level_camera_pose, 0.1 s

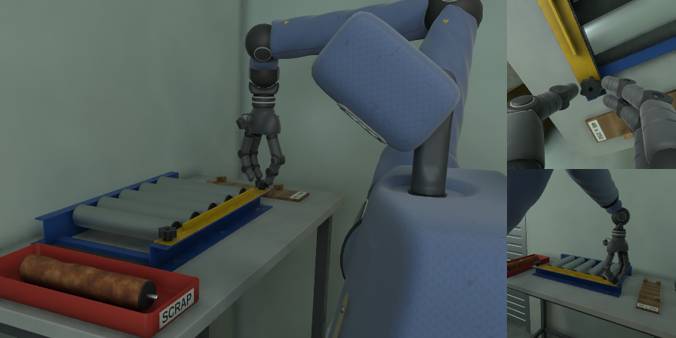R 31 322 1420, 1 100 0, -63 0 78, 35, tips 0 -31 176, 15 24 176, -15 29 178. Base. Camera 416, 1 21 98, 100 -3 0
R508581605501600500437500578035t500500500i500500500m500500500 B500500500

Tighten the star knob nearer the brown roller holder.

R504573603501600500434500575074t500481500i500525501m500519500
